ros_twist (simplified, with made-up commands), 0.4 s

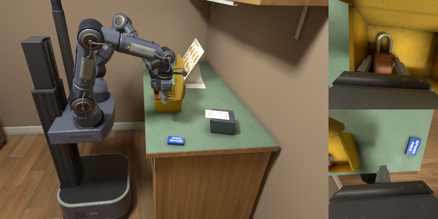R 456 -243 143, 0 0 -100, 0 -100 0, 0. L 474 52 21, 24 0 -97, 0 -100 0, 65. Base. Camera 330 -1160 626, 12 86 -50, 99 -12 2

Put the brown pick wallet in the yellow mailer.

right_twist: {linear: {x: 0.010, y: -0.044, z: -0.017}, angular: {x: 0.00, y: 0.00, z: 0.22}}
right_gripper: {position: 0.040}
left_twist: {linear: {x: 0.000, y: 0.000, z: 0.033}, angular: {x: 0.00, y: 0.00, z: 0.00}}
left_gripper: {position: 0.065}
cmd_vel: {linear: {x: 0.000, y: 0.000}, angular: {z: 0.000}}
